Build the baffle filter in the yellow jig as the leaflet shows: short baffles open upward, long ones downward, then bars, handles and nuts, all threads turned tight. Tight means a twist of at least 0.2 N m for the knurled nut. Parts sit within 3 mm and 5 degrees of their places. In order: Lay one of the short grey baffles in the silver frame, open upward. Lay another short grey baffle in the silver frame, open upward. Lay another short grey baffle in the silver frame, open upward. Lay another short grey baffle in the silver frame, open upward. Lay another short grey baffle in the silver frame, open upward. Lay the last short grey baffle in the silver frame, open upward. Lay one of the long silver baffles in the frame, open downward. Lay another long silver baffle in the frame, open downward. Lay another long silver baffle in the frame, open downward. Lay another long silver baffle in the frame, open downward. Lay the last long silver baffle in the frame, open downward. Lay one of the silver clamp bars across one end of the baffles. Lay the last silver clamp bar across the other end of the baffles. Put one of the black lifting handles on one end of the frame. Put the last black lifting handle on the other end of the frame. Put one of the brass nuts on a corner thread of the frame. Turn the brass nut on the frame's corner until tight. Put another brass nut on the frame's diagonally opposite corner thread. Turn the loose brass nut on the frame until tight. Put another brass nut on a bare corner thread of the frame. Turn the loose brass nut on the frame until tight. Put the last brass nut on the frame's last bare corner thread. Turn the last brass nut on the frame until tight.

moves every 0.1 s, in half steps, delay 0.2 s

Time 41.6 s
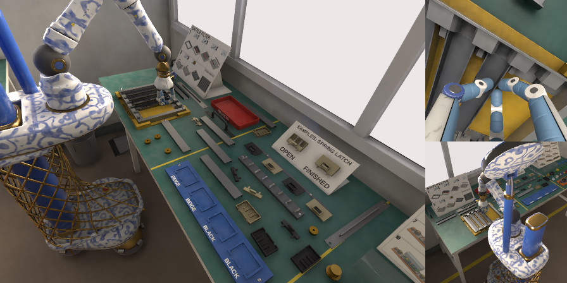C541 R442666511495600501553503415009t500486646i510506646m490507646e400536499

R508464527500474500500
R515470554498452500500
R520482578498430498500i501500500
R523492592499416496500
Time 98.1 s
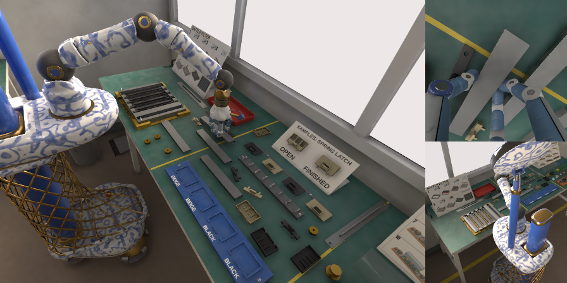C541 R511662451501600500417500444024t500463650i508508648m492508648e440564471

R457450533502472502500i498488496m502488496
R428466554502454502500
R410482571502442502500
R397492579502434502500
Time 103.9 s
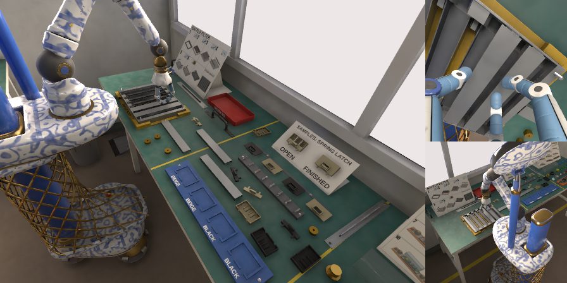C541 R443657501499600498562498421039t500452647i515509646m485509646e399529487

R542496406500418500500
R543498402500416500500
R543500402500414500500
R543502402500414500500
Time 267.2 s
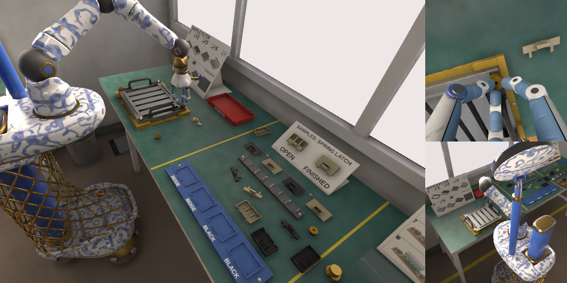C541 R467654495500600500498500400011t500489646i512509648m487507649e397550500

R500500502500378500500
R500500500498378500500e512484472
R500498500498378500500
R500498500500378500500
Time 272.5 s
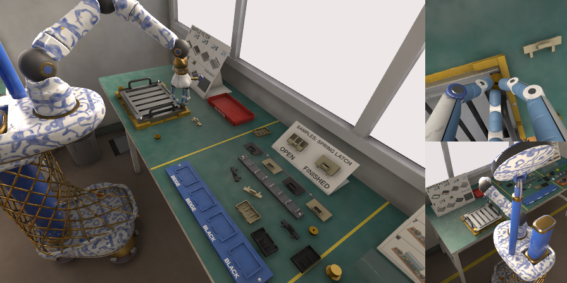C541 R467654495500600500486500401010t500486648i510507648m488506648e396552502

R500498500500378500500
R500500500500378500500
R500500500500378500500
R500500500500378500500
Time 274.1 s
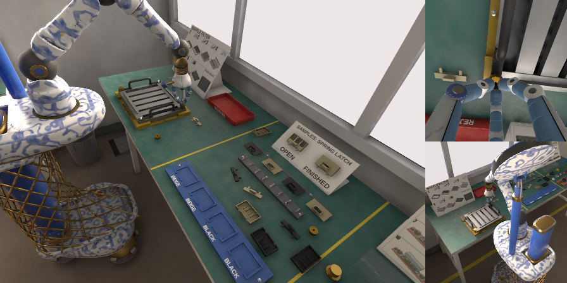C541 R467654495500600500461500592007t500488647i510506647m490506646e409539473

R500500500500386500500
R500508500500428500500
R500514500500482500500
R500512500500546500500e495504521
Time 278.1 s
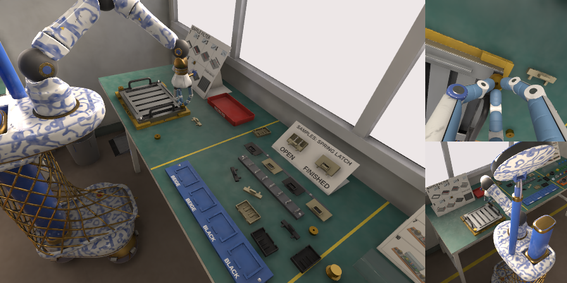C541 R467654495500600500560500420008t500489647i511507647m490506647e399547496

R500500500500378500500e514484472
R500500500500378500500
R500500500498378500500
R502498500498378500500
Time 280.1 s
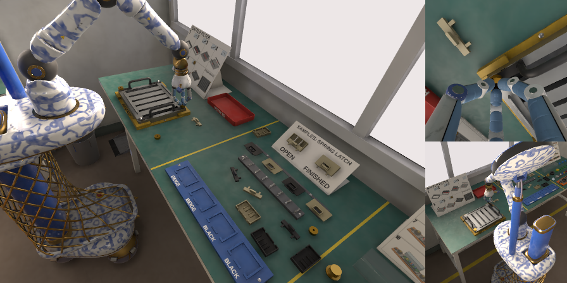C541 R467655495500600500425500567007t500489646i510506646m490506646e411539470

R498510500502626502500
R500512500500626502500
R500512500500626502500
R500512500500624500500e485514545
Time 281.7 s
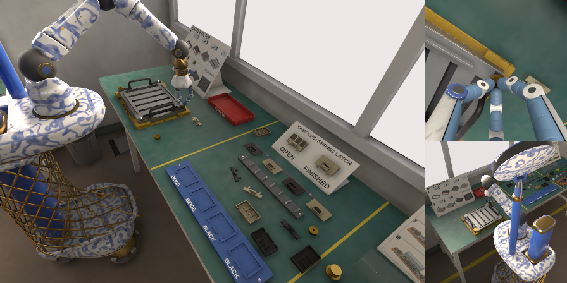C541 R467655495500600501550500413006t500489646i510504647m491505646e399548497

R500512502500624502500
R500512502500618500500t500498501i499504501e489536532
R498512500500576500500
R498512500500530500500
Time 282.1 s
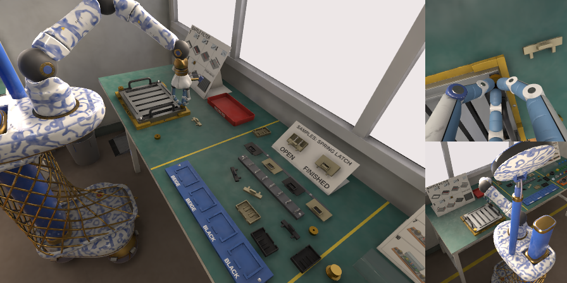C541 R467655495500600500465500406006t500489646i510504646m490505646e397553502

Ri499505501m498502501
hold
R500510500i500505501
R498504500
R498496500500494500500i500505501
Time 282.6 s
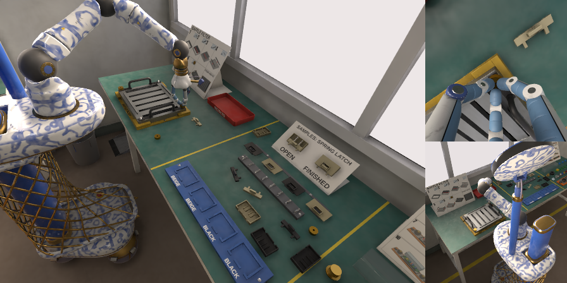C541 R467655495500600500445500416006t500489646i510505646m490505646e395555505

R500494500500454500500
R500496500498408500500i501501501
R502498500498384500500t500501500i501498500m501499500
R500498502500378500500t500502499i500497499e510476474
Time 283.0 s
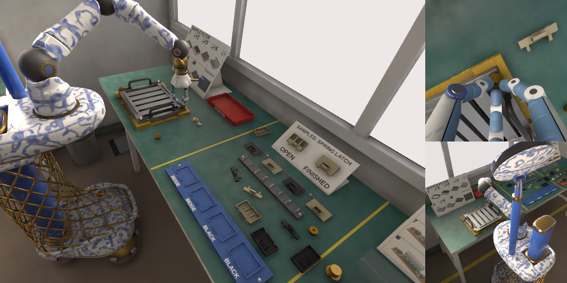C541 R467655495500600500476500403010t500487647i510509647m489507647e396553503

R500498500500378500500i500497499
R500500500500378500500
R500500500500378500500
R500500500500378500500
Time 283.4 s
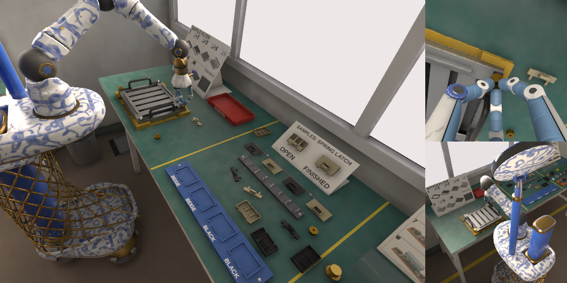C541 R467654495500600500551500414007t500489647i510506647m490506647e398549499

R500498500498378500500e514482472
R502498500498378500500
R502500500500378500500
R500500498500378500500
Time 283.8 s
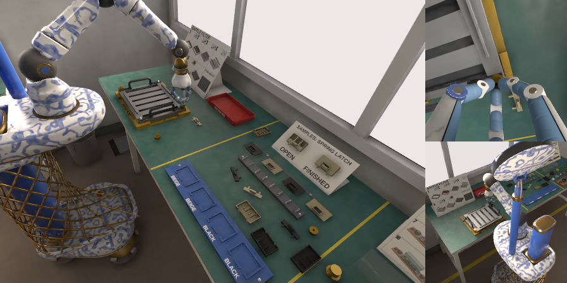C541 R467654495500600500599500485007t500489646i510506647m490506647e401544492

R500500498500378500500e513490470
R500498500498378500500
R500500502498378500500
R500500500500378500500
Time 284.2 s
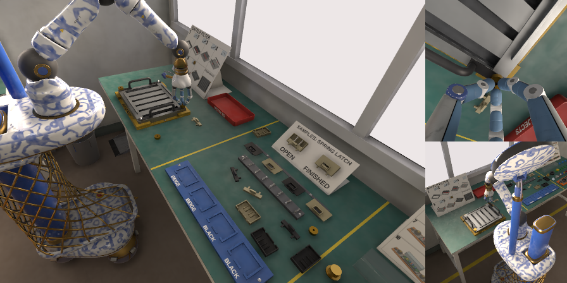C541 R467655495500600500573500568007t500489646i510506647m490506647e404541484

R500500500500380500500
R500500500500380500500
R500500500500378500500
R500498498500378500500
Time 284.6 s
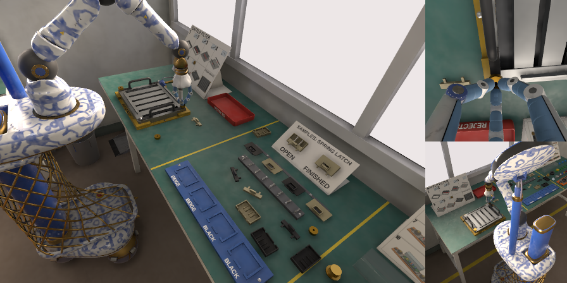C541 R467655495500600500494500600007t500489646i510506647m490506647e407539477

R500498500498378498500e512498472
R500500500498386498500
R500508500500428500500
R500514498500480500500
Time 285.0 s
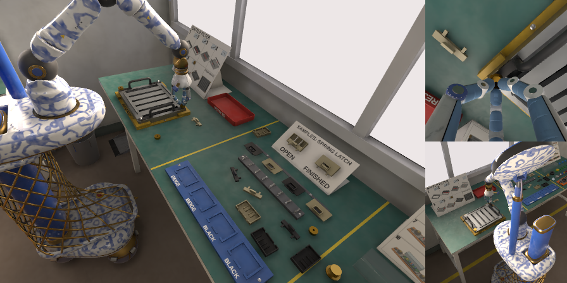C541 R467654495500600500418500558007t500489646i510506647m490506647e411539470

R500512500500546500500
R498512500500596500500
R500510500502620502500m499500500
R500510500502624502500e484508543
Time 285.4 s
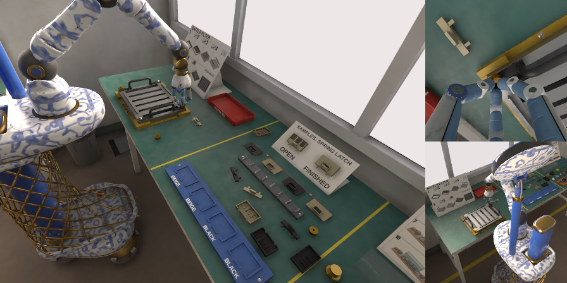C541 R467655495500600500426500567006t500489646i511505646m491506646e411539470

R500510500500626502500e485510545
R498510500500626500500t500499501i499501501e484510543
R498510500500626500500m499500501
R500510500500626502500
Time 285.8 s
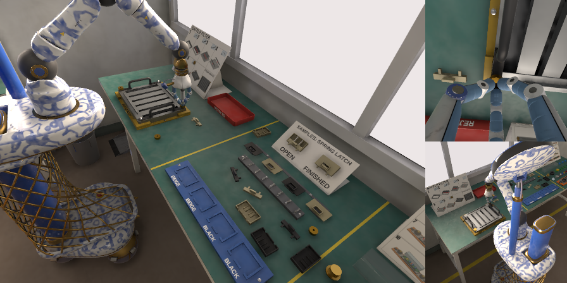C541 R467655495500600500505500600006t500489646i510505646m490506646e407540478

R500510500500626502500i500502501
R500510500500624500500t500498501i500502501
R500510500500624500500
R500510500502626500500e484520541
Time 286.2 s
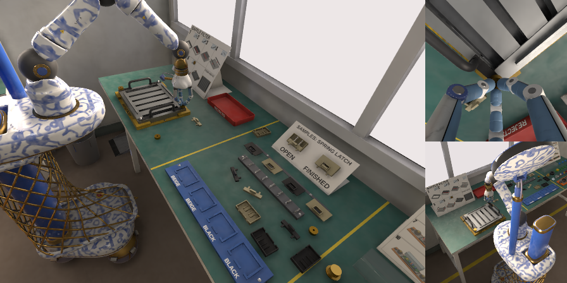C541 R467655495500600500574500567006t500489646i510505646m490506646e405541483

R500510500502626500500
R498512500500626500500
R498512500500626500500i500503501
R498512500500624502500t500497502
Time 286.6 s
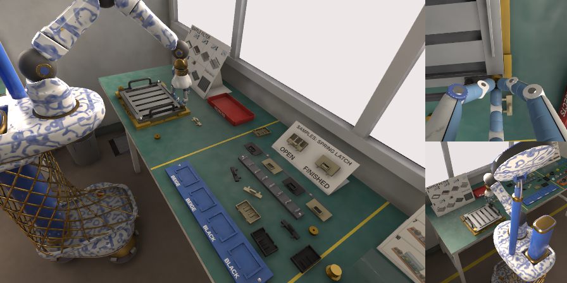C541 R467655495500600501599500485006t500489646i510505647m490506646e402544490

R498512500500624502500
R498512500500626500500e486532539
R498512500500626500500t500496501m498500501e486534539
R500512500500626500500e487534534
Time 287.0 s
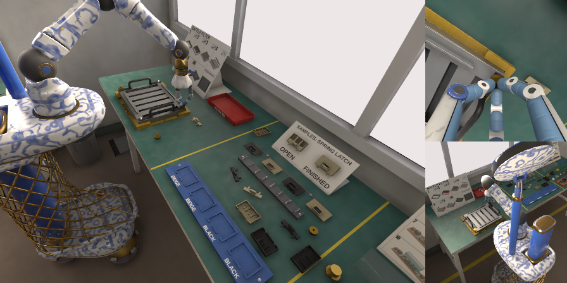C541 R467655495500600500541500409006t500490647i510505647m491506646e398550499

R500512500500626500500i500504501e491532530
R500512502500618500500i500505501m497499501e490532528
R500512502500576500500t500497502m496498501e495524519
R500510502500530500500e498514511
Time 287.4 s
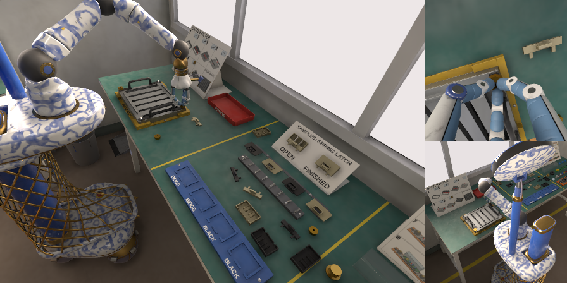C541 R467655495500600500456500410006t500489646i510504646m492507646e396555505

hold
Rt500496502i500505502m496498502
Rt500493502i503506502m493500502
R500502500t500486501i509510501m487504501
R500496500500494500500t500480501i515513501m482507501
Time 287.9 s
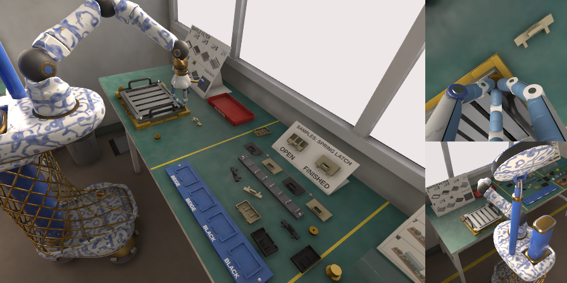C541 R467655495500600500445500416006t500489646i509505646m491506646e395556506

R500494502500454500500t500486500i515511500m483508500
R500494500500410500500t500498500i507502500m496504500
R502496500500386500500t500505500i500496500m503501500
R502498500500382500500m506500500
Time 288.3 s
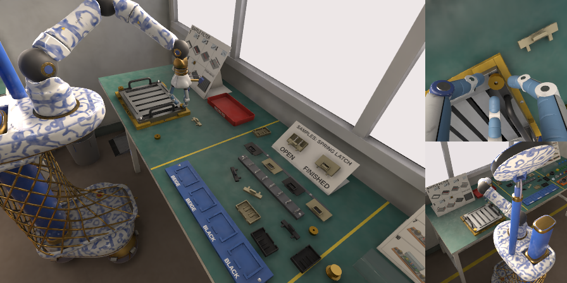C541 R467655495500600500465500406041t500471647i522517647m474512647e395555505

R500498500500380500500m504499500e510478476
R500498500500380500500i498498500
R500500500498380498500
R500500500500382498500
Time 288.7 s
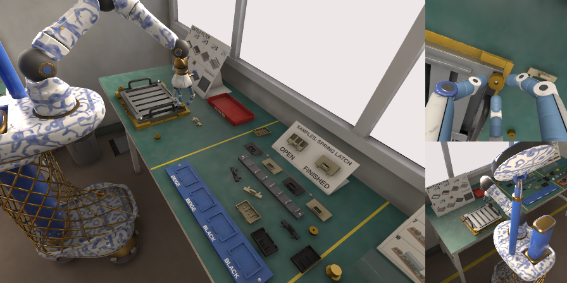C541 R467654495500600500549500413032t500476647i521513647m479512647e398549499

R500498500500382500500
R500500500498380500500
R500500500498380500500e514488472
R500500500498382500500
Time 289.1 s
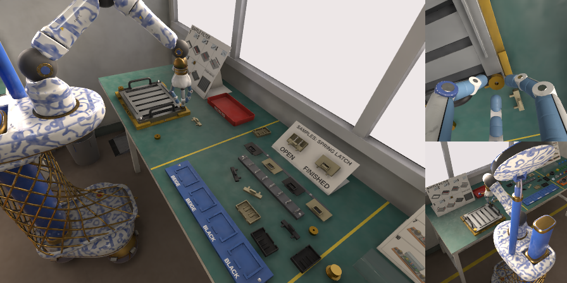C541 R467654495500600500598500481031t500476647i520512647m480512647e401544492

R500498500500382500500
R500498500500380500500
R500500500498380500500
R500502500498388500500
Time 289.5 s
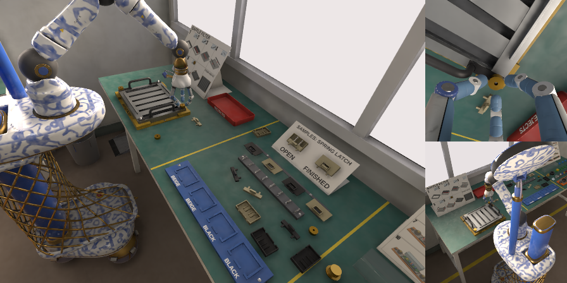C541 R467654495500600500578499563031t500476647i520512647m480512647e403541485

R500508500500430500500
R500516498500474500500e508508501
R500518500
R500514502
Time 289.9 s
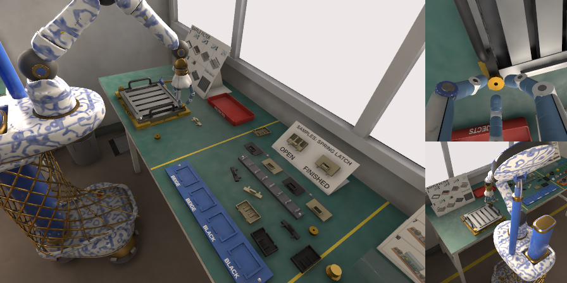C541 R467656495500600500524500597031t500476647i520512647m480512647e407541479

R500510498
R500508498
hold
hold
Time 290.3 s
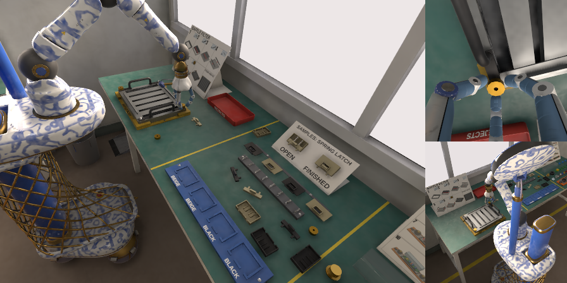C541 R467658495500600500524500597031t500476647i520512647m480512647e408542480

hold
R500500500t500507500i495497500m505497500
R500502502
Rt500506499i495497499m505497499
Rt500507496i493496496m507496496
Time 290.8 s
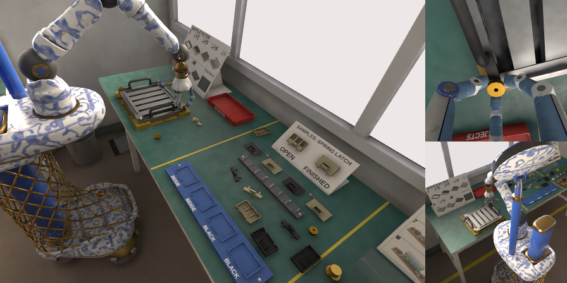C541 R467659495500600500524500597025t500480647i518510647m482510647e408542480

Rt500517491i481489488m519489488
R500500500500502500500t500526485i471484479m528484479
R500498500500512500500t500530482i467481474m533481474
R500498502500526500500t500532479i464479469m536480470
R500498502502542500500t500532478i463479467m536479468
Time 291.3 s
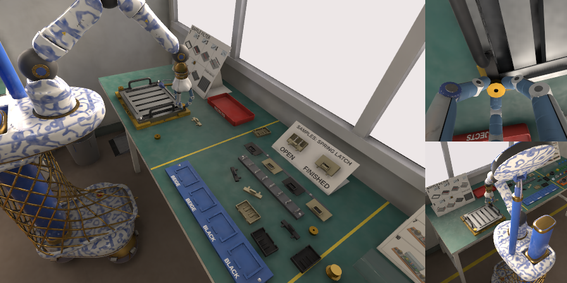C541 R467659495500600500524500597020t500482646i515509646m484508646e408542480

R498498502502552500500i462481468m535478469
R496498503502552500500t500532479m532477471
R496498503500548500500i458485467m528475472
R495498505502538502500i455488467m525474474
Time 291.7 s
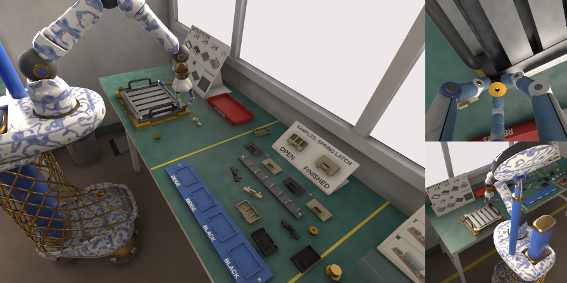C541 R468659495500600500553500585019t500483646i521504646m491512644e407543483

R493498507502526502500t501531480i454490468m521473476
R491498509502516502500t501530481i453493469m519473478
R491498509t501529481i452494469m517472479
Rt501529481i451495469m516472479
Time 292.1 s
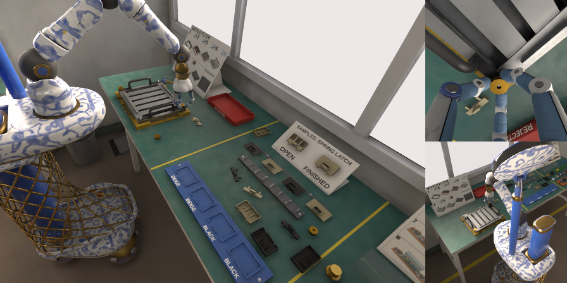C541 R468659494500600499570501572021t500483646i525501646m495512643e406544485

Rt502529482i451496470m515472480
Rt501522487i458494476m514479484
Rt500508496i485499495m505493496
Rt500499500i500500501m500501500
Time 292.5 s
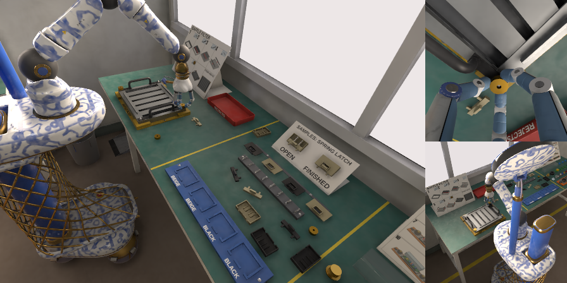C541 R468659494500600498570501571020t500483646i525501646m494511643e406544485

Rt500499500i501500500m499501500
Rt500498500i501501500m498501500
Rt500498500m498501500
R489498510502502502500t500494500i502505500m493503501
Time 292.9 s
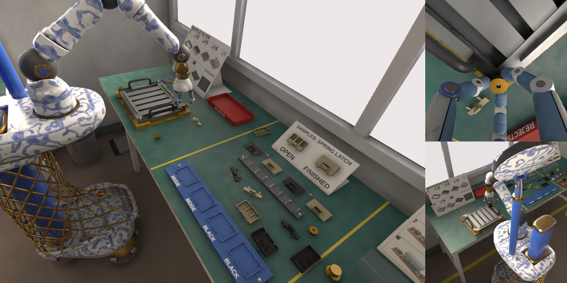C541 R468659494501600499571500571024t500481646i527501647m494513644e406544485

Rt500491500i502509500m488502502
Rt500490500i499513500m487501502
Rt500495500i497508500m490500502
R500502498t500498500i496503500m494499501
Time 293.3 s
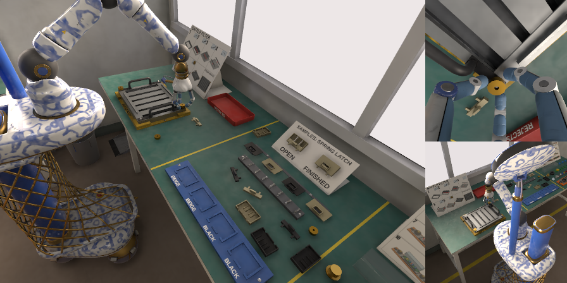C541 R467659495501600500571500571033t500476646i529506647m487515645e406543485

Rt500499501i497500500
Rt500500501
R500500500500494500500
R500500500500486500500i499500500
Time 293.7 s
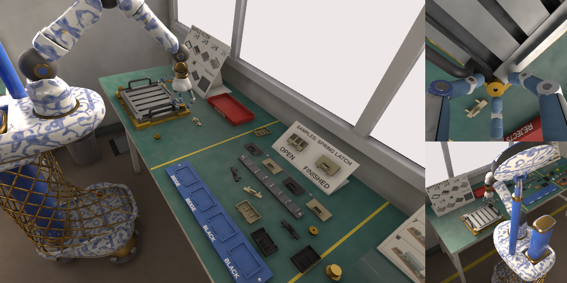C541 R467659495500600500571500570039t500472646i525513647m477514646e406543485

R500500500500466500500
R500500500500448500500m499500500
R500500498500438500500
R502500500500440498500e504496487
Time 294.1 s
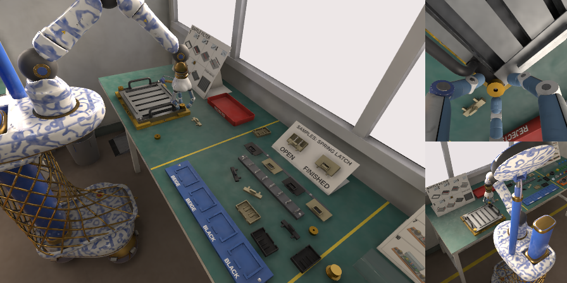C541 R467659495500600500558500581039t500472647i524513647m477514646e407543482

R502498500500458498500
R500498500500478500500t500501500
hold
hold
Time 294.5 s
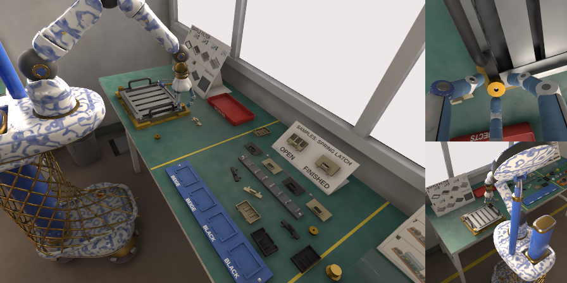C541 R467659495500600500525500597039t500472647i524513647m476514646e408542480

hold
R498498500t500503500i497499500m502499500
Rt500509500i493496500m507496500
Rt500511500i490495500m510494500
Rt500509497i489494496m510494496
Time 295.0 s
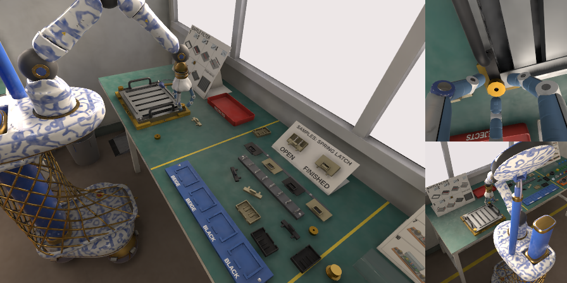C541 R467659495500600500524500597038t500473647i523513647m476513646e408542480

Rt500519490i476486485m523487486
R500500502500502500500t500529481i466480472m533481473
R500498502500516500500t500531479i464479468m535480470
R498496502500530500500m534481471
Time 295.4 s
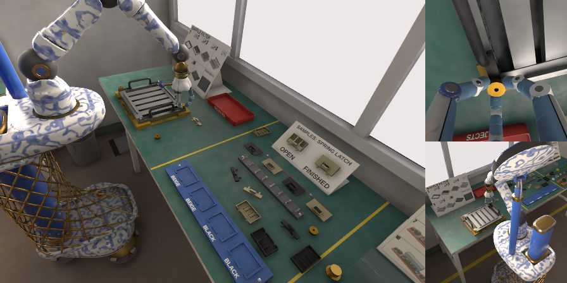C541 R467659495500600500524500597020t500482646i516509646m484509645e408542480

R498496502500544500500
R498496502502550500500
R498496502502542500500
R498496502500528500500
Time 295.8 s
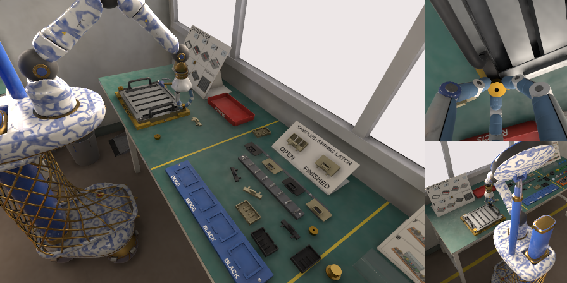C541 R467659495500600500542501591018t500483645i516509645m486508645e407543482

R498496502500516500500
hold
hold
R498496502500516500500i462482468m532478472
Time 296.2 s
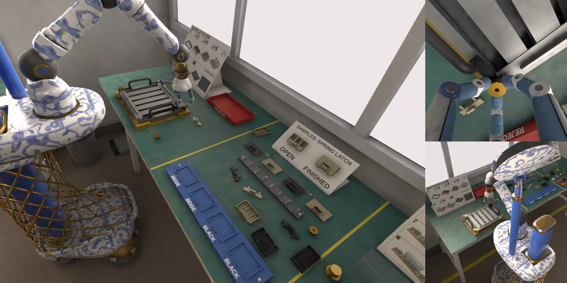C541 R467659495500600500561500580019t500483645i517507645m486510645e407543483

R498496502500532500500
R500496502500542500500
R500496502500546500500t500529481i462485469m532476470
R500496502500540500500t500526484i464489474m528476475
